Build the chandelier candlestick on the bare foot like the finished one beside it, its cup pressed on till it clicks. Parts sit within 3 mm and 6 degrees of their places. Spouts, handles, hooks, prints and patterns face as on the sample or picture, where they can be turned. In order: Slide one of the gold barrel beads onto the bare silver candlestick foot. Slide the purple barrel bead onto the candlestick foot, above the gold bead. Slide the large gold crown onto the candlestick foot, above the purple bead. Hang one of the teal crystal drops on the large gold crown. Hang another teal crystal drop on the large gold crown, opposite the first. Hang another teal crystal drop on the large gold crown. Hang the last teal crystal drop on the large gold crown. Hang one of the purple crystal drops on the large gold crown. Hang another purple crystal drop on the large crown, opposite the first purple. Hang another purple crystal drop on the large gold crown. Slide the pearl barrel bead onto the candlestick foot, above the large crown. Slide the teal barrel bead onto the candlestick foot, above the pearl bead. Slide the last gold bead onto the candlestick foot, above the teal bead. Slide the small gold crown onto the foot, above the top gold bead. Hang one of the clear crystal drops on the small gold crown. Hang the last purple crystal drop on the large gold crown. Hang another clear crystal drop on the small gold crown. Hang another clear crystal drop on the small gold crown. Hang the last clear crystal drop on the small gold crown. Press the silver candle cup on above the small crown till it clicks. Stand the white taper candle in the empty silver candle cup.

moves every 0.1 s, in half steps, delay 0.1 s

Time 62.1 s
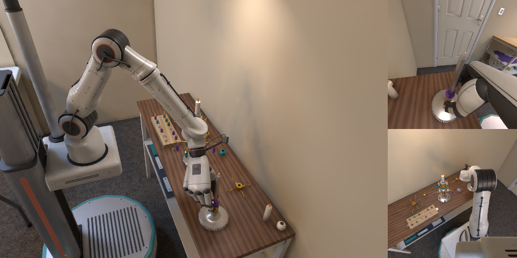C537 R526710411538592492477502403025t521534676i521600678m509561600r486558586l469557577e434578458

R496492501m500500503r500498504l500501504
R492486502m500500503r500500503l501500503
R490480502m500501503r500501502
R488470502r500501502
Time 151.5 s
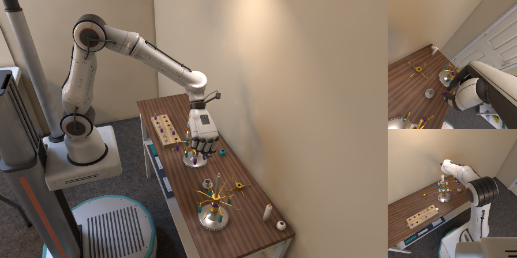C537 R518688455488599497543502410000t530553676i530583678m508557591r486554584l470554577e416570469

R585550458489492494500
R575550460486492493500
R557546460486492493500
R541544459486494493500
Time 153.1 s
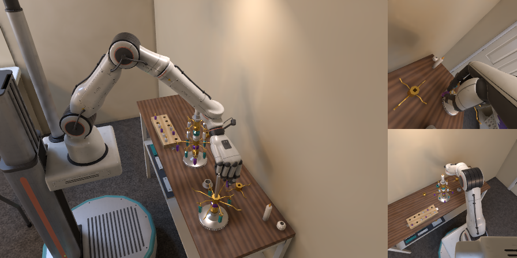C537 R540706436494597478550484415000t530553676i530583678m508557591r486554584l470554577e443583469

R496498499
R495498497
R494500493
R493502487498500500500
R490504484
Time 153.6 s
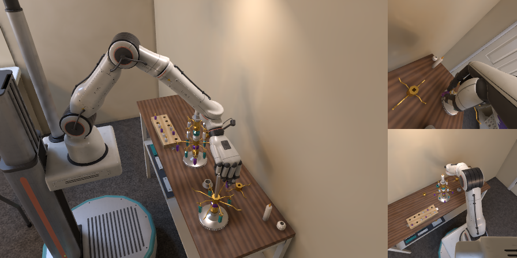C537 R539706435494597478550483415000t530553676i530583678m508557591r486554584l470554577e442583468

R488506482
R489508484
R489510486
R492508489
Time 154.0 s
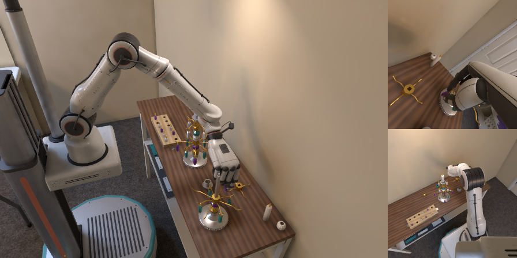C537 R537708432494597477550483415000t530553676i530583678m508557591r486554584l470554577e442583467

R494506493
R497504496
R498502498
hold
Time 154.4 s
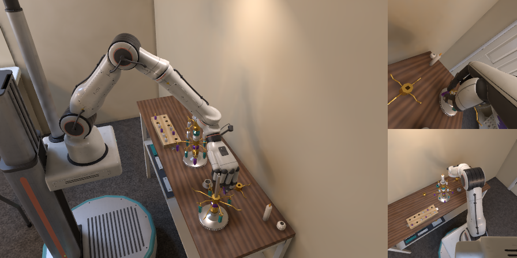C537 R537710430494597477550483415000t530553676i530583678m508557591r486554584l470554577e443583466

hold
Rt506485500i500509500
Rt508481499i499509500
Rt511481498i499509500
Rt500492500i500505500
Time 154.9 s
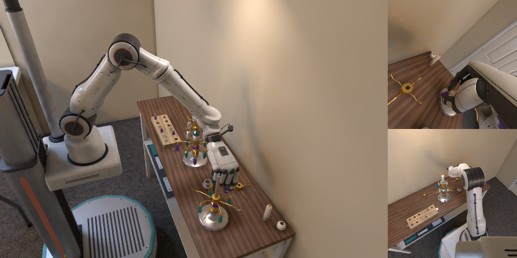C537 R537710430494597477550483415009t535542676i529589678m508557591r486554584l470554577e443583466

Rt494503501i501501500
Rt491506502i501499500
hold
Rt497503501
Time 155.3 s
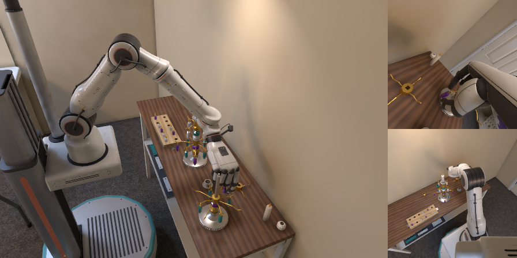C537 R537710430494597477550483415016t533537676i530593678m508557591r486554584l470554577e443583466

hold
hold
hold
hold
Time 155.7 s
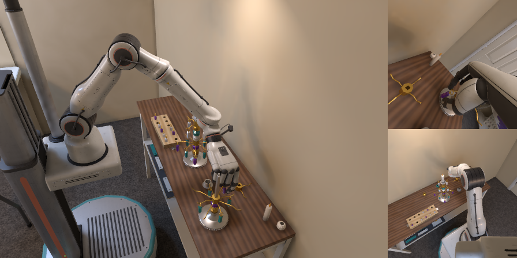C537 R537710430494597477550483415013t530540677i530592677m508557591r486554584l470554577e443583466

hold
hold
hold
hold
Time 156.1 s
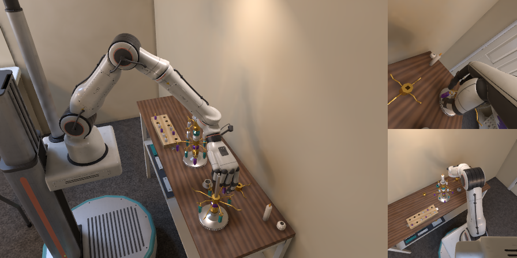C537 R537710430494597477550483415013t530540677i530592677m508557591r486554584l470554577e443583466

hold
hold
hold
hold
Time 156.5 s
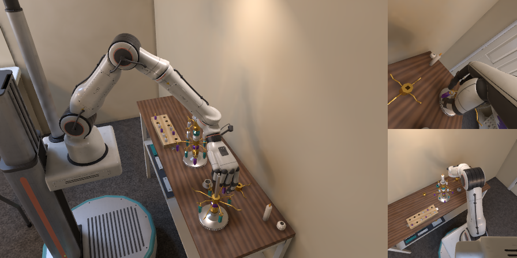C537 R537710430494597477550483415013t530540677i530592677m508557591r486554584l470554577e443583466

hold
hold
R498496500
R500494502
R505492505
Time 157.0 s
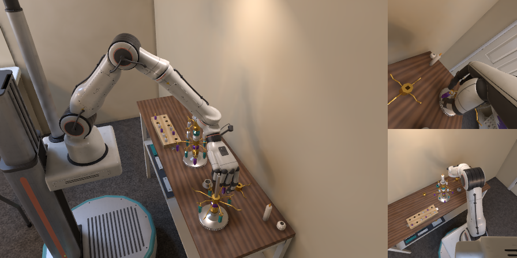C537 R537710430494597477550483415013t530540677i530592677m508557591r486554584l470554577e443583466

R507488507
R510484510
R513478514
R509468514
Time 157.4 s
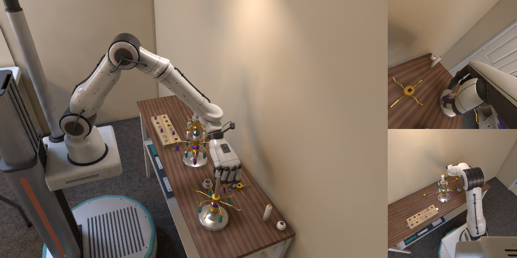C537 R539707432494597477550483415013t530540677i530592677m508557591r486554584l470554577e443583467

R501456516502502500500
R486444519504502497500
R472438524505502497500
R457438527507504496500
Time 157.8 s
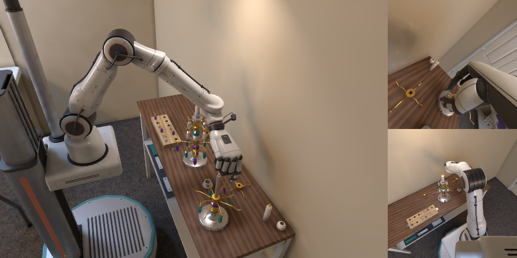C537 R538697436495598479549484414013t530540677i530592677m508557591r486554584l470554577e438580468

R443442532508506498500
R430448537510506498500
R421452543510508498500
R412458549510508498500
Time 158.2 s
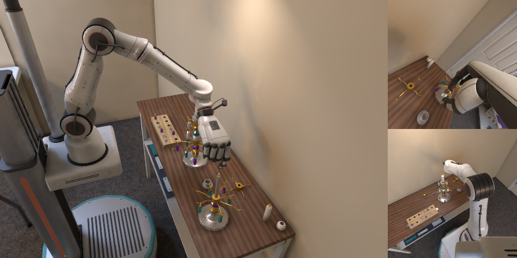C537 R525686444497599485545488411013t530540677i530592677m508557591r486554584l470554577e423572468

R407464554510508500500
R404472559510508500500
R405480563510510498500
R408488568510510498500
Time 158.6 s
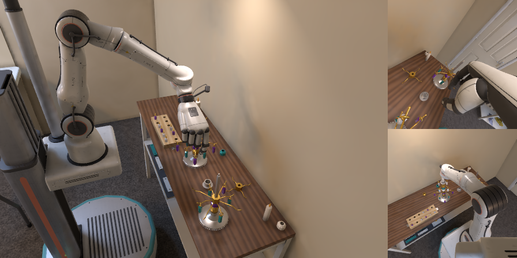C537 R506678457500600491539492408013t530540677i530592677m508557591r486554584l470554577e404566467

R409494576508510498500
R413502585508510498500
R421508592506512501500
R430514598506514501500
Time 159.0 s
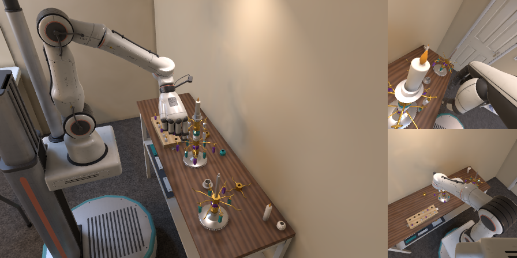C537 R487678475504600496532495405013t530540677i530592677m508557591r486554584l470554577e390565464

R437518603506514499500
R441522610504514499500
R445526611504514501500
R450528614504514501500
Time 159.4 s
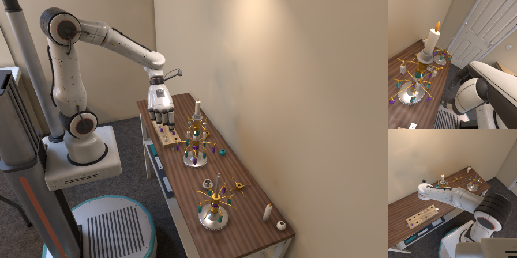C537 R474682498506600497521496402013t530540677i530592677m508557591r486554584l470554577e393565468

R452528616504516499500
R455530618504516499500
R456532615504514499500
R459532617504514499500
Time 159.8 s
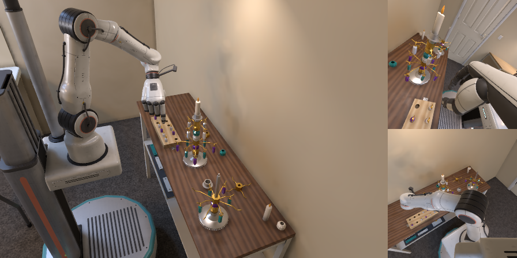C537 R463688523508600497510496401013t530540677i530592677m508557591r486554584l470554577e402568483

R460532614504516499500
R462534612504516499500
R465534607502514500500
R466534603502512498500
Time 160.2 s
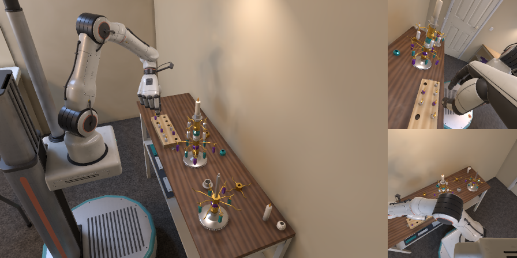C537 R455695547510599496498496400013t530540677i530592677m508557591r486554584l470554577e407576502

R469536596504512497500
R473538585504510499500
R477538576504510499500
R480540561504508499500
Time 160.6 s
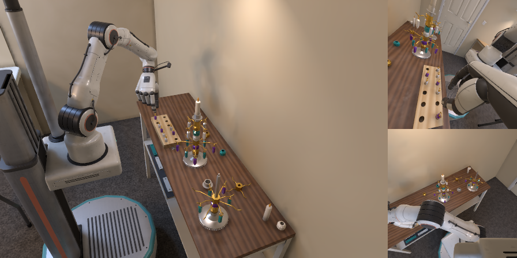C537 R448702568511599494489495401013t530540677i530592677m508557591r486554584l470554577e409588519

R485540546504506499500
R492542528
R495544515502502500500
R499542504
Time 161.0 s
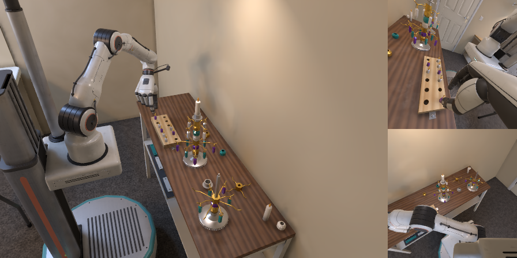C537 R445711577512599494484496401013t530540677i530592677m508557591r486554584l470554577e410597529

R500538500
R502532498
R502528498
R500522498
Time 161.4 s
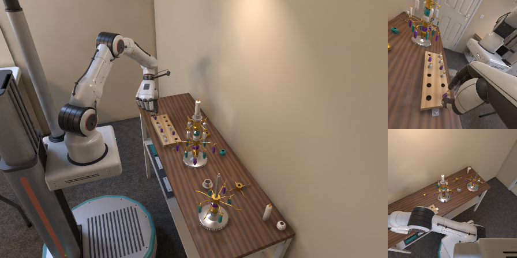C537 R446720577512599494484496401013t530540677i530592677m508557591r486554584l470554577e411602532

R498516498
R500508498
hold
hold
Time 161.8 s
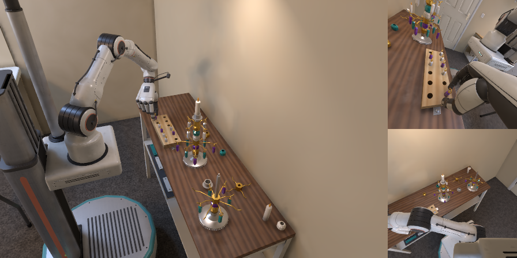C537 R446723577512599494484496401013t530540677i530592677m508557591r486554584l470554577e411604533

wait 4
R499498496
hold
hold
hold
Rt500511500i500491500
hold
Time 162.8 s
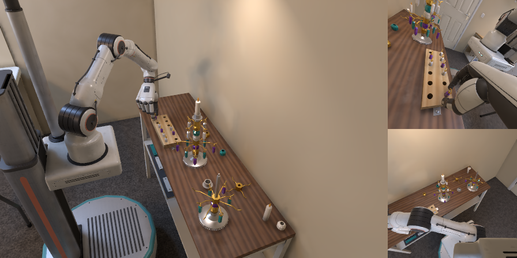C537 R446723577512599494484496401013t530540677i530592677m508557591r486554584l470554577e411603533

Ri500492500
hold
hold
Rt499502499i500498500
Rt499503499i500497501
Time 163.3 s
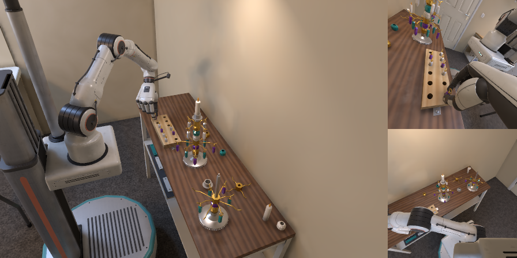C537 R446723577512599494484496401000t530550677i530583678m508557591r486554584l470554577e411603533

Ri500496500
Rt499503499
Ri500495498
hold
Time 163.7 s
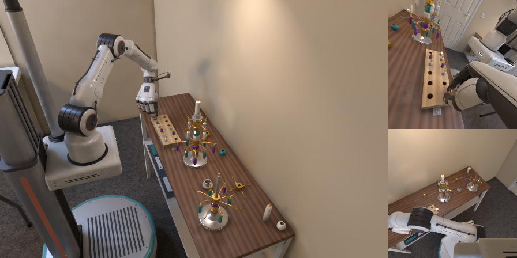C537 R446723577512599494484496401000t529550677i530582679m508557591r486554584l470554577e411603533

hold
R500496498
R500492498
R500484498
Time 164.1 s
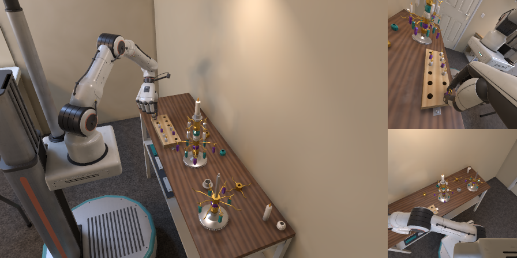C537 R446723577512599494484496401000t528550677i530582678m508557591r486554584l470554577e411603533

R500476498
R500470498
R499466496
R499464486500498500500
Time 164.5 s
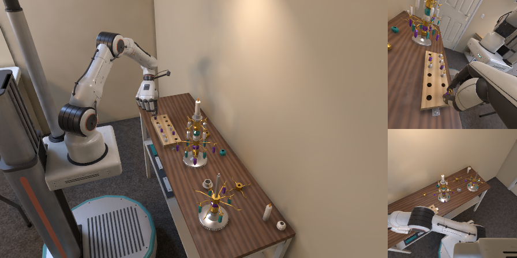C537 R446718577512599495484496401000t528550677i530581678m508557591r486554584l470554577e411601532

R503462477
R506462462502498502500
R510464449502496502500
R511466434500496502500
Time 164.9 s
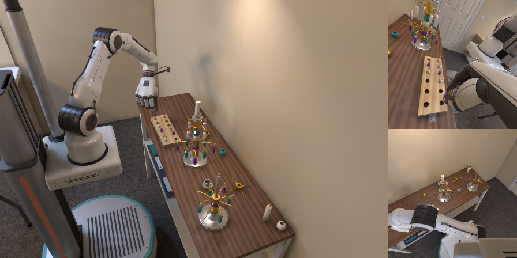C537 R446711573511599496486498401000t528550677i530581678m508557591r486554584l470554577e410594526

R513466426501496504500
R517468415503494504500
R520472408502494502500
R521474402500494502500
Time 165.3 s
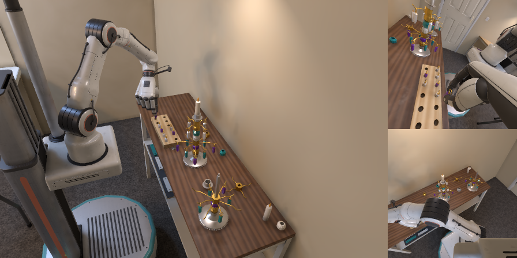C537 R450704557509600499490500401000t528550677i530581678m508557591r486554584l470554577e409583513

R524476397501492504500
R527478392501492504500
R528478390501492504500
R529480392500492502500
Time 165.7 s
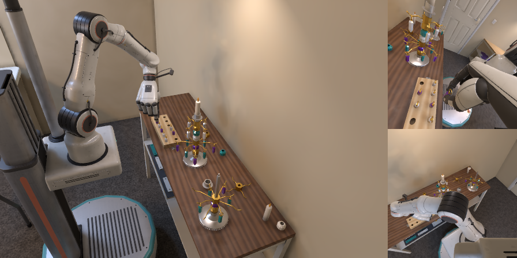C537 R455699536506600502496503400000t528550677i530581678m508557591r486554584l470554577e406573496

R530482390500492502500
R530484388500492502500
R531484385500492502500
R532484387498492502500
